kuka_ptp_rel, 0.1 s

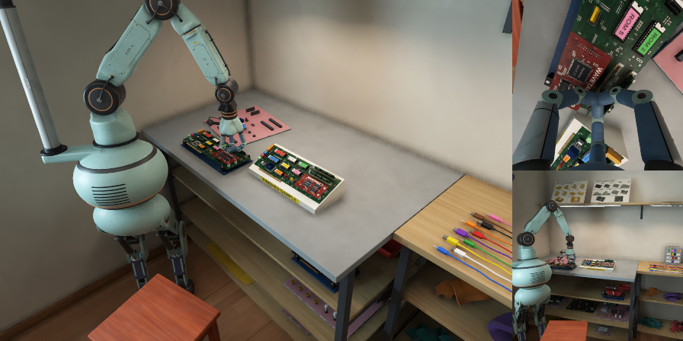R joints 89 36 120 18 25 -52, -23 -425 53, 0 0 -100, 58 -81 0, 0, tips 0 -8 132, 7 4 132, -6 3 133. Torso joints 281. Base. Camera -1304 -469 805, 83 -2 -55, -7 -100 -6

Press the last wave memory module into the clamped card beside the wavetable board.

PTP_REL {A1 -0.05, A2 -0.05, A3 0.06, A4 0.02, A5 -0.02, A6 0.03}
